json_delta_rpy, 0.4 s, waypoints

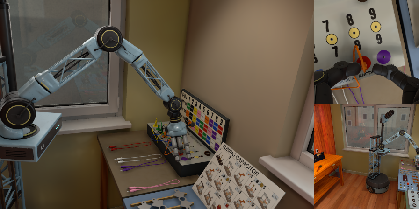R 819 218 865, 25 -7 -97, 3 -100 8, 22, tips 0 -24 158, 30 125 157, 0 22 160, -30 124 157. Base. Camera 609 -1118 1631, 4 93 -35, 100 -2 8

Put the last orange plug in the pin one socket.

{"arm": {"position": {"x": -1.1, "y": 0.5, "z": -1.7}, "rotation": {"roll": -1.4, "pitch": 12.1, "yaw": -16.8}, "grip": 0.14, "thumb": {"thumb_x": 0.0, "thumb_y": 0.3, "thumb_z": 0.0}, "index": {"index_x": 0.0, "index_y": 0.6, "index_z": 0.4}, "middle": {"middle_x": 0.0, "middle_y": -1.0, "middle_z": 0.0}, "ring": {"ring_x": 0.0, "ring_y": 0.3, "ring_z": -0.2}}}
